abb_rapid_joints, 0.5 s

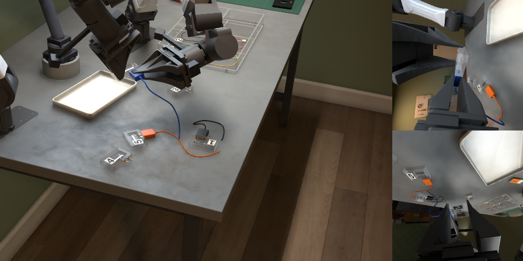R joints 36 -21 123 47 78 -20, 266 -125 130, 29 47 -84, -86 51 -1, 39. L joints 37 40 80 31 16 29, 313 -104 132, -47 -85 -24, 14 20 -97, 12. Camera 948 -1091 746, -36 75 -55, 88 47 5
T_ROB_R: MoveAbsJ [35.9,-20.8,122.8,46.7,77.9,-20.2], vmax, fine, tool0;
T_ROB_R: g_MoveTo 39.0;
T_ROB_L: MoveAbsJ [37.1,39.6,80.3,30.8,16.0,28.6], vmax, fine, tool0;
T_ROB_L: g_MoveTo 11.5;

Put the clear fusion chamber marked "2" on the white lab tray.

T_ROB_R: MoveAbsJ [35.9,-20.9,122.9,46.5,77.9,-20.2], vmax, fine, tool0;
T_ROB_R: g_MoveTo 29.0;
T_ROB_L: MoveAbsJ [37.1,39.8,80.0,31.3,15.9,28.5], vmax, fine, tool0;
T_ROB_L: g_MoveTo 33.5;
